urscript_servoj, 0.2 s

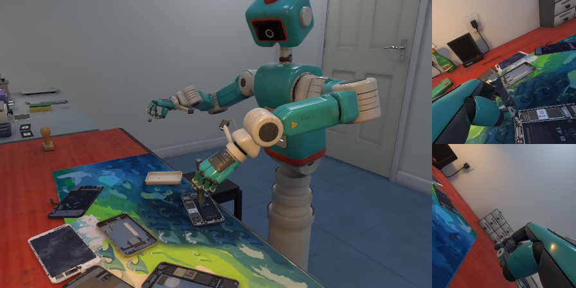R joints 13 64 -3 132 15 -47 53, 409 -220 864, 67 3 -74, 74 4 67, 0, tips 14 29 53, 12 32 82, 4 29 49, -6 27 43, -15 25 40. L joints 117 61 -117 83 103 -33 39, 475 227 835, 11 -48 -87, -98 -20 -1, 4, tips 10 -22 83, 10 -42 83, 4 -29 42, -6 -27 38, -14 -27 34. Torso joints 207. Camera 745 728 1108, -49 -81 -31, -85 52 -1
servoj([0.2322, 1.1100, -0.0585, 2.3065, 0.2583, -0.8204, 0.9244]) # right
rq_move(255) # right
set_thumb([0.014, 0.029, 0.053]) # right
set_index([0.012, 0.032, 0.082]) # right
set_middle([0.004, 0.029, 0.049]) # right
set_ring([-0.006, 0.027, 0.043]) # right
set_little([-0.015, 0.025, 0.040]) # right
servoj([2.0455, 1.0622, -2.0469, 1.4506, 1.7994, -0.5712, 0.6738]) # left
rq_move(241) # left
set_thumb([0.010, -0.022, 0.083]) # left
set_index([0.010, -0.042, 0.083]) # left
set_middle([0.004, -0.029, 0.042]) # left
set_ring([-0.006, -0.027, 0.038]) # left
set_little([-0.014, -0.027, 0.034]) # left
set_torso([0.207])

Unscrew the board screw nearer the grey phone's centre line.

servoj([0.2314, 1.1098, -0.0582, 2.3065, 0.2575, -0.8201, 0.9245]) # right
set_index([0.012, 0.031, 0.082]) # right
set_little([-0.014, 0.026, 0.040]) # right
servoj([1.8449, 0.9880, -1.7876, 1.1492, 2.2148, -0.8152, -0.0294]) # left
rq_move(255) # left
set_thumb([0.010, -0.032, 0.080]) # left
set_index([0.012, -0.031, 0.080]) # left
set_middle([0.004, -0.029, 0.043]) # left
set_little([-0.013, -0.027, 0.034]) # left
